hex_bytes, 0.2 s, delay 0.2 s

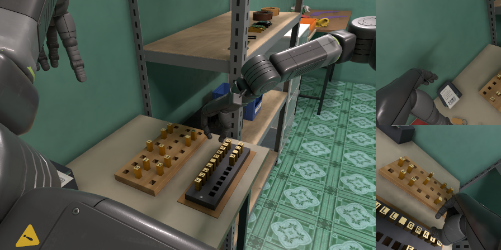R 58 422 633, 0 100 1, -86 -1 51, 9, tips 15 30 124, 15 64 126, 6 43 70, -10 41 63, -22 40 56. L -227 150 463, 0 100 0, 73 0 -68, 96, tips 15 12 123, 21 -106 124, 4 -106 125, -13 -107 122, -28 -104 102. Base. Camera 1283, -2 51 86, 100 5 0

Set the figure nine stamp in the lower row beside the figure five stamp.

7729748088138097F0E7B80080080080080080080380381080080080080480080F800800800800800800000800800800800800800800800800800800800800800800800800800
